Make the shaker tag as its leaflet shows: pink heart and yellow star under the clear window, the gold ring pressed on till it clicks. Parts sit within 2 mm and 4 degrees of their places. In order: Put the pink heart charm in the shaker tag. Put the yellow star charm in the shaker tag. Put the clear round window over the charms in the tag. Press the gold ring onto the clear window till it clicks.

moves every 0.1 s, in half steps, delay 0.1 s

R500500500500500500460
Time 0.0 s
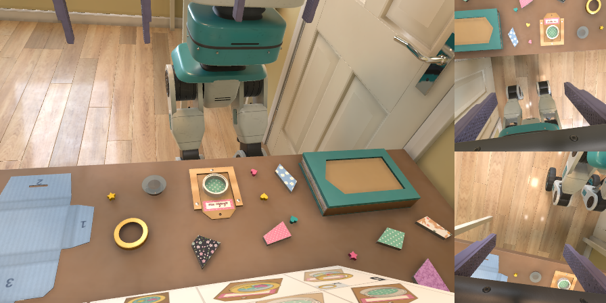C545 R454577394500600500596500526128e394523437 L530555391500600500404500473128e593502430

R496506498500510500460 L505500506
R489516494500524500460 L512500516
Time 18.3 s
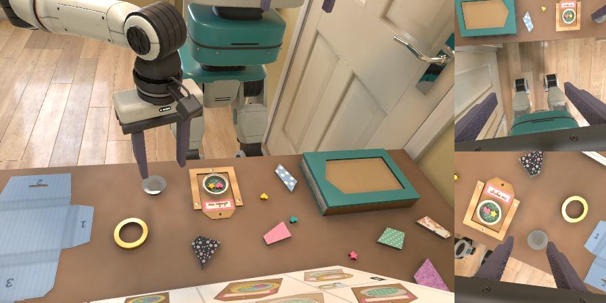C545 R483616347501600500412501452063e421560390 L544555408500600500404500473128e611501439

R489522499
R497512500
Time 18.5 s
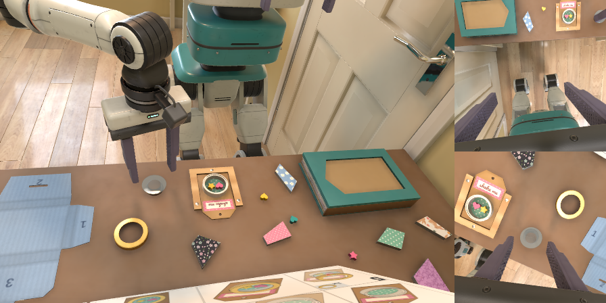C545 R481619346501600500412500452063e420561391 L544555408500600500404500473128e611501439

hold
hold
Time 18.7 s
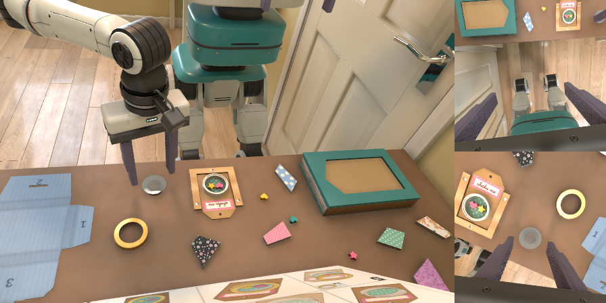C545 R480620346500600500412500452063e420561391 L544555408500600500404500473128e611501439

hold
R503508497500500500493
R504518496
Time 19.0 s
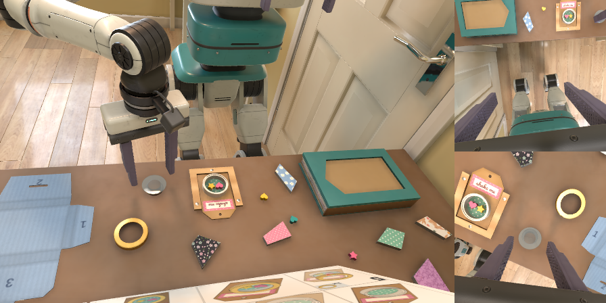C545 R480620346500600500412500452063e420561391 L544555408500600500404500473128e611501439

R504524496
R502522496
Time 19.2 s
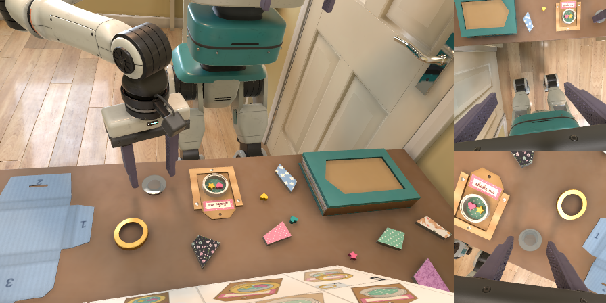C545 R481622346500600500412500452063e421562391 L544555408500600500404500473128e611501439

R501518499
R500514500
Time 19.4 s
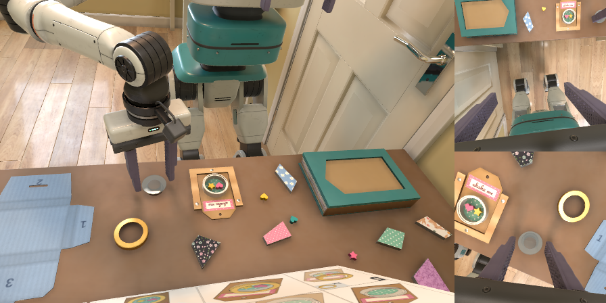C545 R481625345500600500412500452056e421563391 L544555408500600500404500473128e611501439

hold
hold
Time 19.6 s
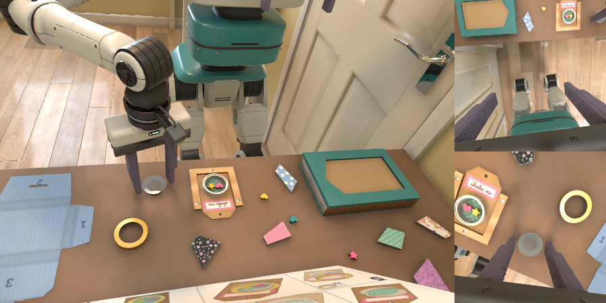C545 R481626346500600500412500452056e421563391 L544555408500600500404500473128e611501439

R500500500500500500488
hold
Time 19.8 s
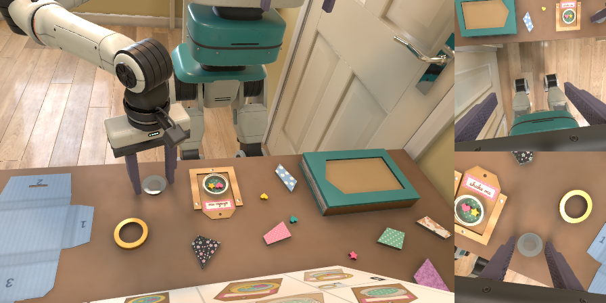C545 R481627346500600500412500452048e421564391 L544555408500600500404500473128e611501439

hold
hold
R501490501500500500496
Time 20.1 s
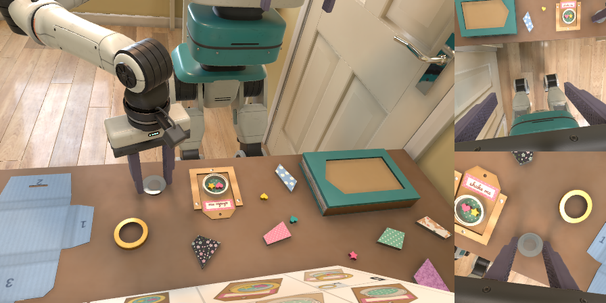C545 R481627346500600500412500452047e421564391 L544555408500600500404500473128e611501439

R503476500
R510458502
